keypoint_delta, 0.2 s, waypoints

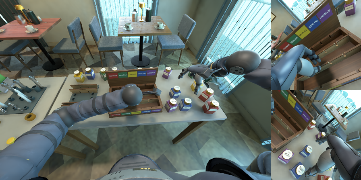R 267 379 349, 0 100 0, -37 0 93, 96, tips 15 -11 123, 23 106 124, 6 105 125, -10 40 66, -21 39 59. L -12 476 330, 0 100 7, 15 7 -99, 9, tips 15 -33 125, 25 -57 126, 7 -58 126, -10 -41 61, -21 -41 55. Base. Head -5 51. Camera 553, 0 78 63, 100 0 0

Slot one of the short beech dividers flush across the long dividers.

R500500500t500499500i499500500m500500500r500500500l500500500 L467470504501499487500501496t500501500i499497500m500498500r500500502l500501503 E501499
